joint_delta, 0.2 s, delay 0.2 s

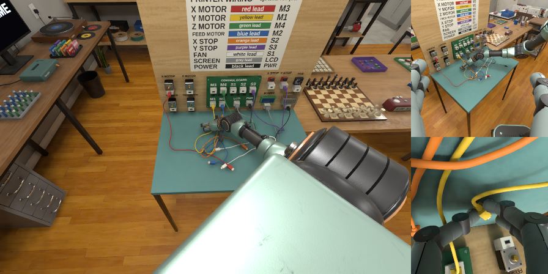R joints 3 34 73 37 -35 -77, 570 -510 19, 68 -9 -73, 33 93 19, 11, tips 0 -8 142, 12 12 144, -12 29 146. L joints -15 146 117 45 66 147, 431 127 554, 0 -96 -29, -100 0 0, 126, tips 0 75 145, 12 -74 147, -12 -74 147. Torso joints 791. Base. Camera 109 -52 746, 45 -42 -78, -68 -73 0

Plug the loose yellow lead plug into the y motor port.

R500500500500500500489t500526480i500475486m500500500 B500500500
